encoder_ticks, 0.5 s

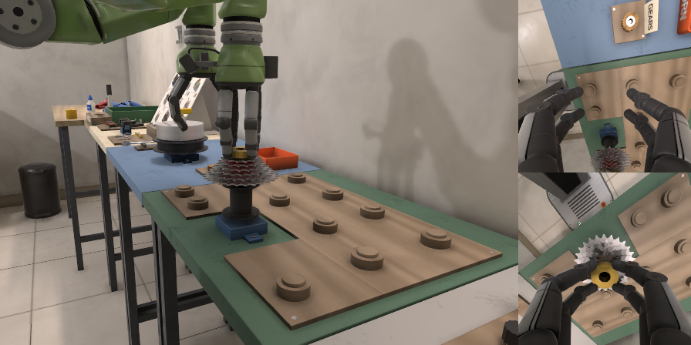R joints -35 -33 71 65 46 -129 24, 362 -1 131, -1 -1 -100, 53 85 -1, 20, tips 19 -18 146, 18 18 146, -18 18 146, -18 -18 145. L joints 4 -34 55 89 124 143 -71, 382 220 141, 0 0 -100, 98 -19 0, 62, tips 18 39 146, 18 -39 147, -18 -39 147, -18 39 147. Torso joints 844. Base. Camera 104 -527 245, 47 85 -25, 88 -48 1
1650,1669,2853,2789,2576,578,2318,20,19,-18,146,18,18,146,-18,18,146,-18,-18,145,2097,1664,2679,3055,3460,3670,1238,62,18,39,146,18,-39,147,-18,-39,147,-18,39,147,844,0,0,2048

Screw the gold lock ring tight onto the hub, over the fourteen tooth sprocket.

1650,1611,2965,2692,2528,656,2965,6,18,-8,142,20,4,141,-16,5,141,-16,-6,141,2097,1664,2679,3056,3460,3670,1238,63,18,39,146,18,-40,147,-18,-39,146,-18,40,147,844,0,0,2048
